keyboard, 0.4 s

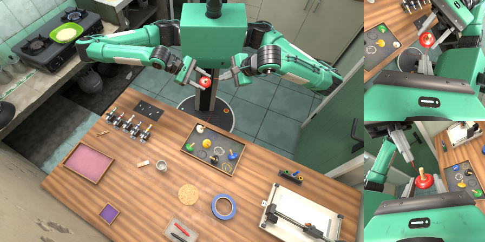R 67 652 591, 85 49 -20, -42 39 -82, 48. L 137 618 580, -57 74 34, -15 -51 85, 0. Base. Camera 1035, -4 85 52, 100 5 0

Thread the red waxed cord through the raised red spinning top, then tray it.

R> x10
